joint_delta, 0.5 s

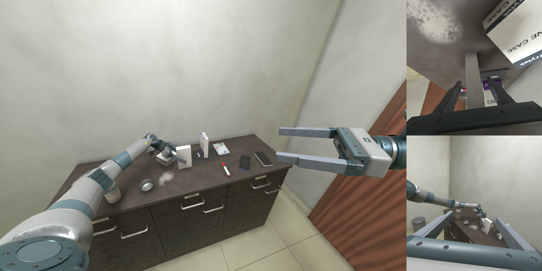R joints 54 31 -20 124 -78 68 -11, 509 -27 489, 6 98 -19, 100 -6 1, 128. L joints 41 52 -31 65 -84 64 122, 738 468 85, 48 -54 -69, 74 67 -1, 76. Torso joints 807. Camera 138 39 696, 78 36 -51, 42 -91 0

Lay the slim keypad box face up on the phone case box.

L500500500499501501500454
